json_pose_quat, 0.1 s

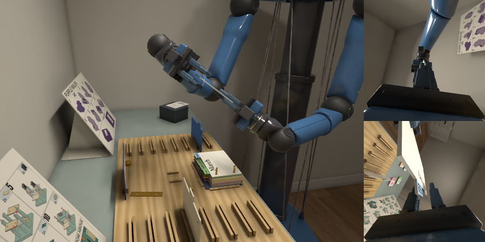R 565 -172 358, 39 87 -31, -39 46 80, 28. L 452 -153 292, 5 -85 52, 39 -46 -80, 2. Base. Camera 1171 103 489, -82 -45 -36, -49 87 1
{"right": {"position": [0.565, -0.172, 0.358], "rotation": [0.281, -0.060, 0.807, 0.516], "gripper": 0.028}, "left": {"position": [0.452, -0.153, 0.292], "rotation": [0.185, 0.074, 0.486, -0.851], "gripper": 0.002}, "base": [0.000, 0.000, 0.000]}

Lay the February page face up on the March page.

{"right": {"position": [0.570, -0.188, 0.367], "rotation": [0.280, -0.067, 0.811, 0.509]}, "left": {"position": [0.444, -0.140, 0.278], "rotation": [0.180, 0.067, 0.491, -0.850], "gripper": 0.000}}
